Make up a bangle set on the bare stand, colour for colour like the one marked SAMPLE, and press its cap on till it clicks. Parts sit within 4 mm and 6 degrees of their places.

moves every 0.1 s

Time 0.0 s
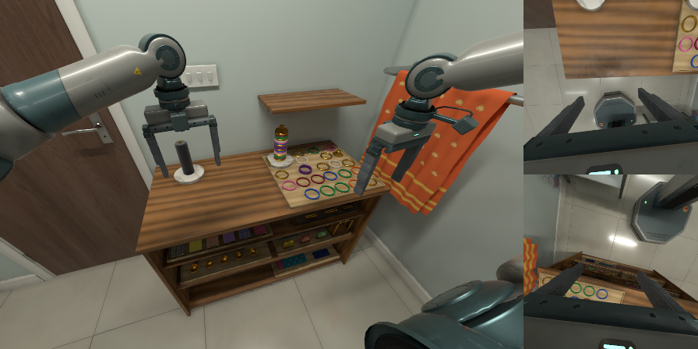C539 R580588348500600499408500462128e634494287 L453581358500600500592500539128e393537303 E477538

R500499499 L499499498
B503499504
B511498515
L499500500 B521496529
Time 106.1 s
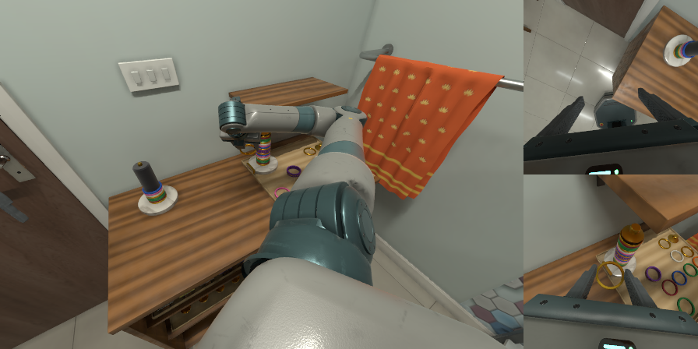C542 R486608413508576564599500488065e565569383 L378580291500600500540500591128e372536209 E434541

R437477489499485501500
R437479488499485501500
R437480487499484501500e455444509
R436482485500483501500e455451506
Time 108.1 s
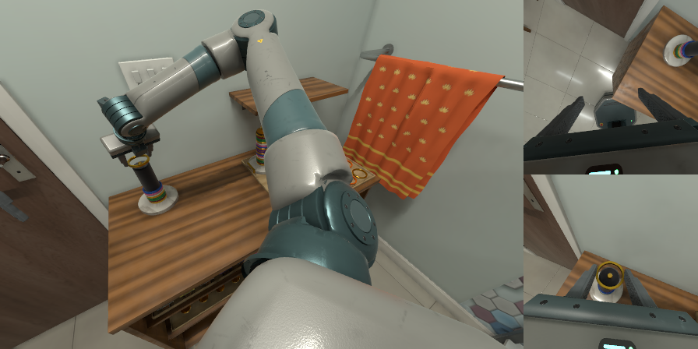C542 R395601383454577545570500572065e499517383 L378580291500600500540500591128e373536209 E434541

hold
hold
R500504499
R501510499
R501516499
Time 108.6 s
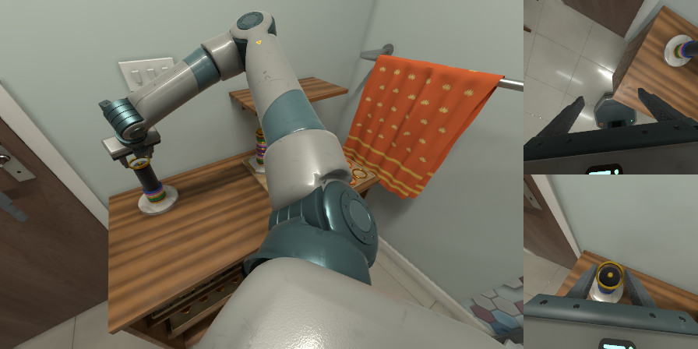C542 R395603383454577545570500572065e499518383 L378580291500600500540500591128e373536209 E434541

R501520498e489503499
R500532498e483505498
R500544498
R501552499
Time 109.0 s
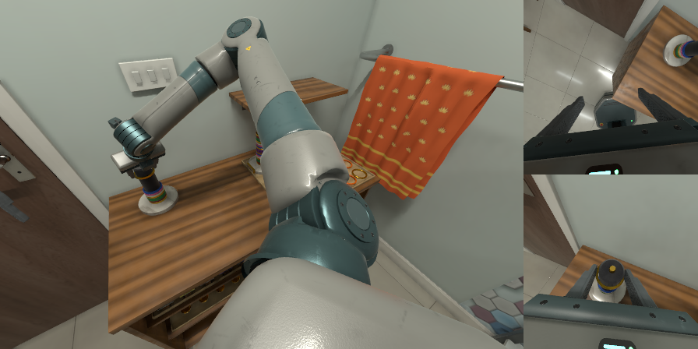C542 R395616383454577545570500572065e494521383 L378580291500600500540500591128e373536210 E434541

R501550499e476518499
R501539499e480513498
R501525498500499500523
R501512498
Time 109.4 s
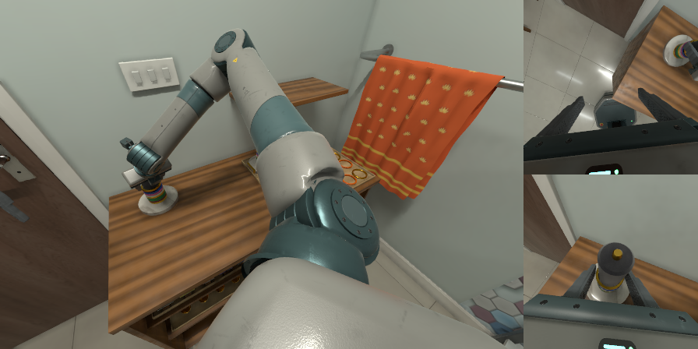C542 R395629383454577545569500572085e488526383 L378580291500600500540500591128e373536209 E434541

hold
hold
hold
hold
R510492490
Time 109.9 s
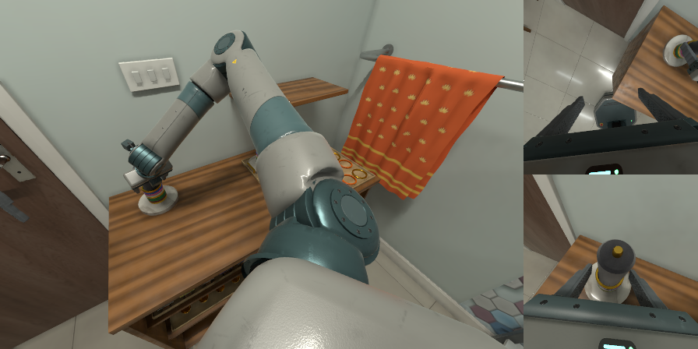C542 R395630383454577544569500572088e487527383 L378580291500600500540500591128e373536209 E434541

R520485480
R532478470
R540476468500501500500e521489503
R548482483500503500500e533496508
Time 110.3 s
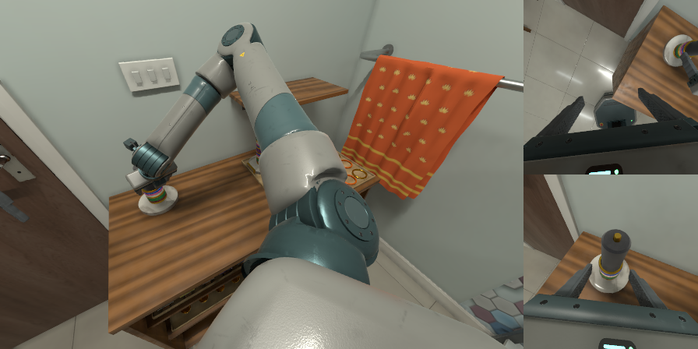C542 R404624374453576544569500572088e493523384 L378580291500600500540500591128e373536209 E434541

R553492503500505500500e545505512
R553502524500506500500e554514514
R552508535500507499492e561521515
R552510540500507499500
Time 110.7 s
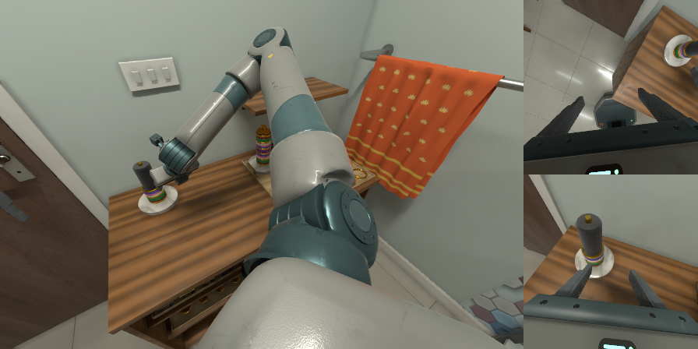C542 R423623380456576547574501568088e512527388 L378580291500600500540500591128e373536210 E434541

R553510540500508499500
R553510538500508500500
R553510536501508500500
R549509531501507500500e570557495
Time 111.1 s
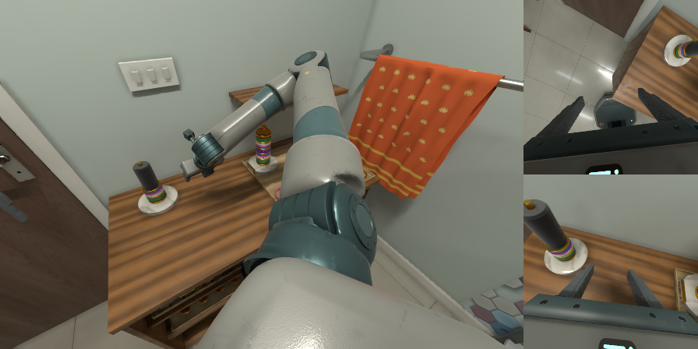C542 R441627394461577551579501561080e539539390 L378580291500600500540500591128e373536209 E434541

R545508525501506500500
R541507521500506500500
R543507520500506500500e557579474
R549507521501507500500e552569467
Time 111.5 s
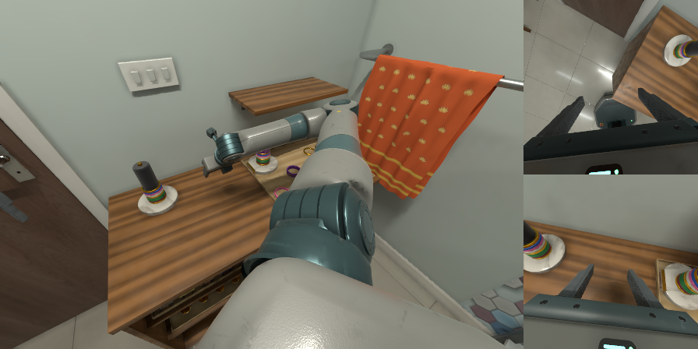C542 R456630402464577553583501555080e563569384 L378580291500600500540500591128e372536209 E434541

R557508522501508499500e554561460
R561507521501508499500e551555455
R564507520501508500500e547544452
R565507519501509500500
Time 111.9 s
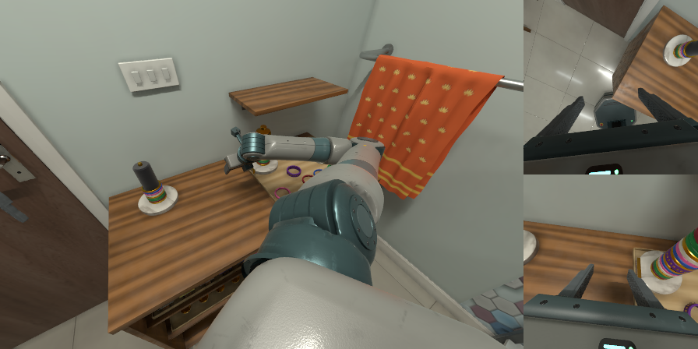C542 R477634410469577556588501548080e582590368 L378580291500600500540500591128e372536209 E434541

R565506518501509500500e540529452
R564505518501509499500e532534451
R564505517501508499500e528530451
R564504517501508500500e524527452
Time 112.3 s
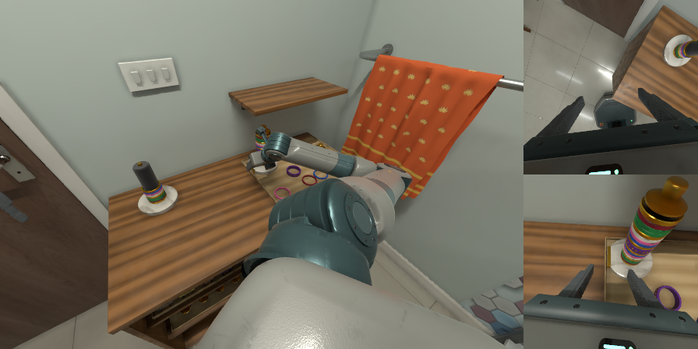C542 R500636417475577559592501538080e595601349 L378580291500600500540500591128e372536209 E434541

R565504517501508500500e520524454
R566503516501508500500e512528456
R565503516500508499500e512521461
R564503515500508499500e513510467
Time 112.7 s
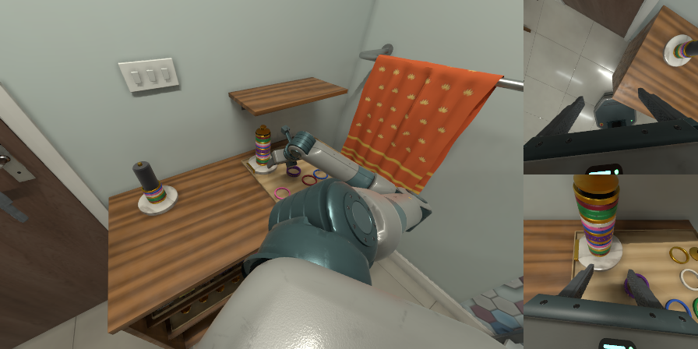C542 R523638423480577561595501530080e601610333 L377580291500600500540500591128e372536210 E434541

R554508512500507500500
R540515508501505500500
R524515504
hold
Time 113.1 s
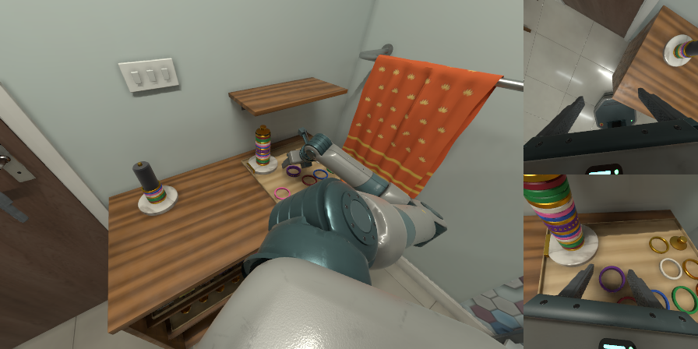C542 R538642427484577562597501524080e605611324 L377580291500600500540500591128e372536210 E434541

hold
hold
R500499499500501500500
hold
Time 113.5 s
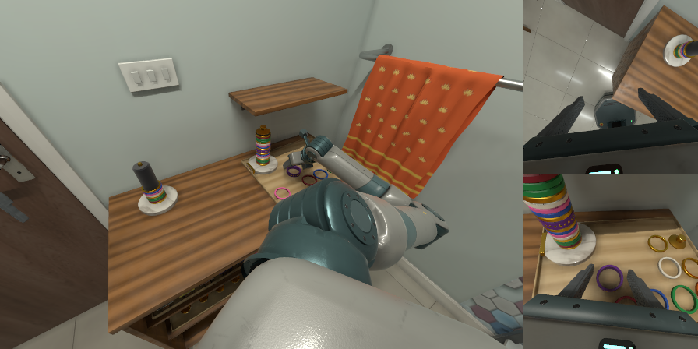C542 R539643427485577562597500523080e605611323 L377580291500600500540500591128e372536210 E434541

R500501499
R501508499
R502515498
R502517498
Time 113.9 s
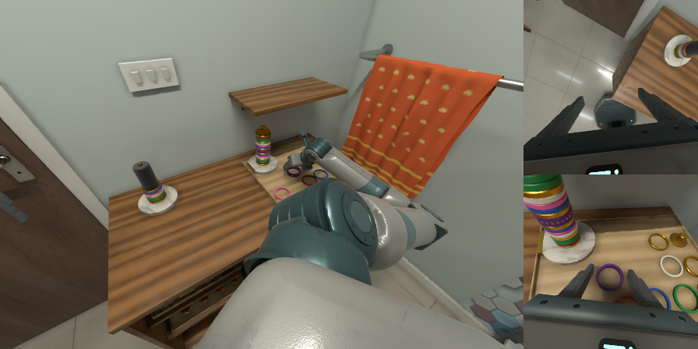C542 R539646427485577562597500523080e605612323 L377580291500600500540500591128e372536210 E434541

R501514498
hold
hold
hold
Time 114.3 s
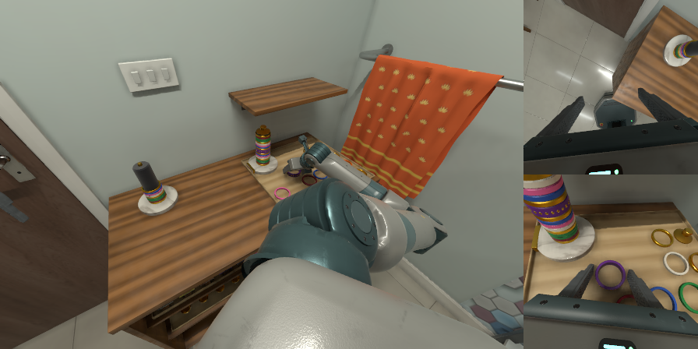C542 R540650426485577562597500523080e605614321 L377580291500600500540500591128e372536210 E434541

R500499499500500500480
Re498503500
hold
hold
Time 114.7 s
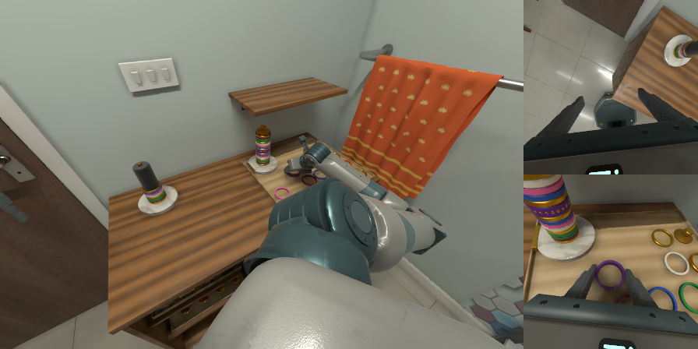C542 R539650426485577562597500523067e604615321 L377580291500600500540500591128e372536210 E434541

R500495499
R499482498500499500500
R491472495500498500500
R473475486500494500500e499492514
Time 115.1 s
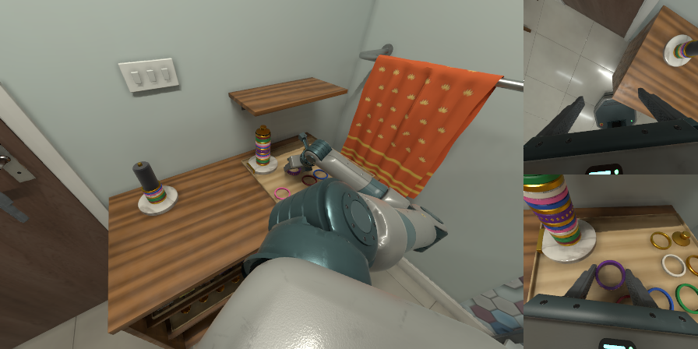C542 R539645426484577562597500524067e605612323 L377580291500600500540500591128e372536210 E434541

R454482479500490500500e494498518
R443487476500488500500e489500523
R439486477500488500500e487498529
R439484480500489500500e482495536
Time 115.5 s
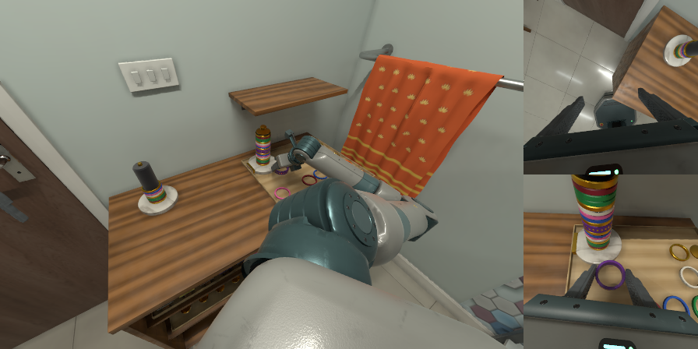C542 R520640419477577560593500536067e602611330 L377580291500600500540500591128e372536210 E434541

R439480483500490500500e479492542
R440477486500490501500e475488546
R441474489500491501500e471484550
R442471491500493500500e467480554
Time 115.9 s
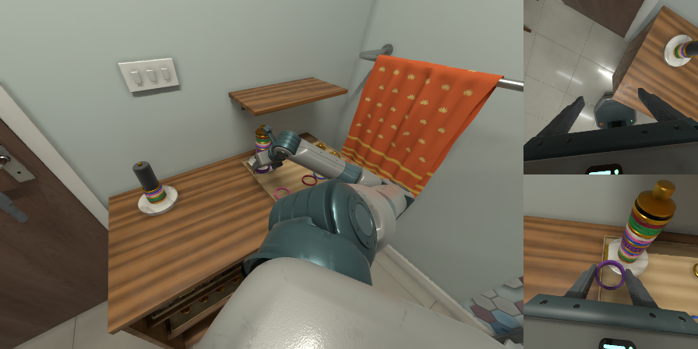C542 R499633414470576557589500546067e594608346 L378580291500600500540500591128e372536210 E434541

R442469494500494500500
R443467496500495500500
R444466497499495501500
R445465498499495501500
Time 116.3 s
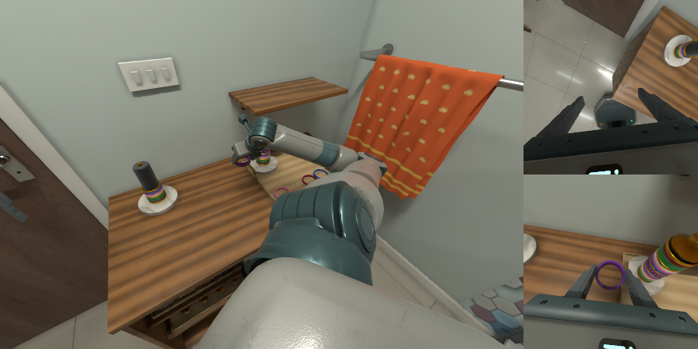C542 R478622413467577555585500552067e580596366 L378580291500600500540500591128e372536209 E434541

R446465497500495501500
R445465495500496500500
R444467493500496500500
R443469490500496500500
